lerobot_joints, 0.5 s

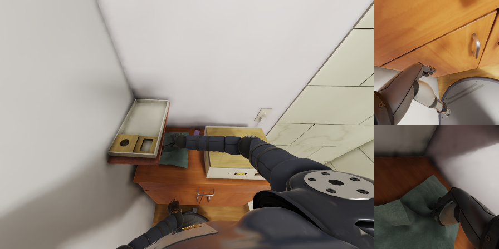R joints 43 25 -79 78 12 -54 71, 571 -95 838, 2 0 -100, 100 4 2, 0, tips 16 37 124, 23 52 126, 5 54 124, -13 47 122, -28 49 110. L joints 7 -4 -73 34 -27 -37 95, 240 -4 566, -26 0 -97, -97 0 26, 96, tips 15 12 123, 21 -106 124, 4 -106 125, -13 -107 122, -28 -104 102. Torso joints 854. Base. Head -19 49. Camera 123 -24 1563, 62 -21 -75, -32 -95 0
{"right_j1.pos": 43.4, "right_j2.pos": 24.9, "right_j3.pos": -78.6, "right_j4.pos": 78.4, "right_j5.pos": 12.4, "right_j6.pos": -54.4, "right_j7.pos": 70.7, "right_grip.pos": 0, "right_thumb_x.pos": 16.4, "right_thumb_y.pos": 37.4, "right_thumb_z.pos": 124.4, "right_index_x.pos": 22.6, "right_index_y.pos": 51.7, "right_index_z.pos": 126.1, "right_middle_x.pos": 4.8, "right_middle_y.pos": 53.5, "right_middle_z.pos": 123.9, "right_ring_x.pos": -12.7, "right_ring_y.pos": 47.0, "right_ring_z.pos": 121.5, "right_little_x.pos": -27.5, "right_little_y.pos": 49.4, "right_little_z.pos": 109.6, "left_j1.pos": 6.8, "left_j2.pos": -4.5, "left_j3.pos": -73.4, "left_j4.pos": 33.9, "left_j5.pos": -27.3, "left_j6.pos": -37.0, "left_j7.pos": 95.3, "left_grip.pos": 100, "left_thumb_x.pos": 15.1, "left_thumb_y.pos": 12.0, "left_thumb_z.pos": 123.1, "left_index_x.pos": 21.1, "left_index_y.pos": -105.7, "left_index_z.pos": 124.2, "left_middle_x.pos": 4.0, "left_middle_y.pos": -106.2, "left_middle_z.pos": 125.3, "left_ring_x.pos": -12.5, "left_ring_y.pos": -106.9, "left_ring_z.pos": 121.6, "left_little_x.pos": -28.2, "left_little_y.pos": -104.4, "left_little_z.pos": 102.2, "t1.pos": 854.2, "forward.pos": 0.0, "left.pos": 0.0, "turn_left.pos": 0.0, "pan.pos": -18.9, "tilt.pos": 48.9}

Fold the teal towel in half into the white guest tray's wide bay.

{"right_j1.pos": 52.2, "right_j2.pos": 31.0, "right_j3.pos": -86.1, "right_j4.pos": 81.3, "right_j5.pos": 25.4, "right_j6.pos": -43.3, "right_j7.pos": 50.0, "right_grip.pos": 0, "right_thumb_x.pos": 20.1, "right_thumb_y.pos": 74.3, "right_thumb_z.pos": 104.8, "right_index_x.pos": 18.2, "right_index_y.pos": 27.7, "right_index_z.pos": 113.7, "right_middle_x.pos": 5.0, "right_middle_y.pos": 46.5, "right_middle_z.pos": 120.3, "right_ring_x.pos": -12.6, "right_ring_y.pos": 46.7, "right_ring_z.pos": 121.4, "right_little_x.pos": -27.7, "right_little_y.pos": 50.2, "right_little_z.pos": 109.6, "left_j1.pos": 6.7, "left_j2.pos": -4.0, "left_j3.pos": -73.4, "left_j4.pos": 35.0, "left_j5.pos": -26.9, "left_j6.pos": -37.5, "left_j7.pos": 94.8, "left_grip.pos": 100, "left_thumb_x.pos": 15.0, "left_thumb_y.pos": 12.0, "left_thumb_z.pos": 123.1, "left_index_x.pos": 21.1, "left_index_y.pos": -105.6, "left_index_z.pos": 124.2, "left_middle_x.pos": 4.0, "left_middle_y.pos": -106.2, "left_middle_z.pos": 125.3, "left_ring_x.pos": -12.6, "left_ring_y.pos": -106.9, "left_ring_z.pos": 121.5, "left_little_x.pos": -28.2, "left_little_y.pos": -104.3, "left_little_z.pos": 102.2, "t1.pos": 852.5, "forward.pos": 0.0, "left.pos": 0.0, "turn_left.pos": 0.0, "pan.pos": -18.8, "tilt.pos": 48.9}
